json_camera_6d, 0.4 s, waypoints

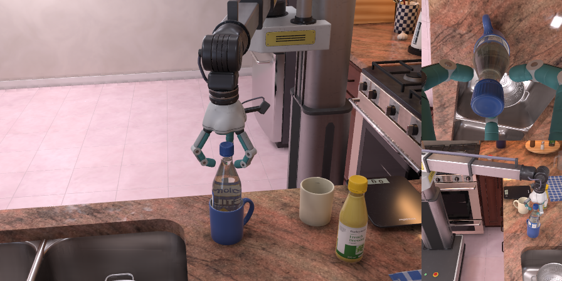R 34 48 1015, 5 88 48, -18 48 -86, 48, tips 0 -32 133, 28 15 132, -28 16 133. Camera 694, -3 -90 -44
{"arm": {"position": [0.034, 0.048, 1.015], "rotation": [0.982, 0.047, -0.181, -0.181, 0.479, -0.859], "gripper": 0.048, "thumb": [0.000, -0.032, 0.133], "index": [0.028, 0.015, 0.132], "middle": [-0.028, 0.016, 0.133]}}

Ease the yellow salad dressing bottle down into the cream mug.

{"arm": {"position": [0.032, -0.024, 0.980], "rotation": [0.982, 0.047, -0.181, -0.181, 0.479, -0.859], "gripper": 0.048, "thumb": [0.000, -0.032, 0.133], "index": [0.028, 0.015, 0.132], "middle": [-0.028, 0.016, 0.133]}}
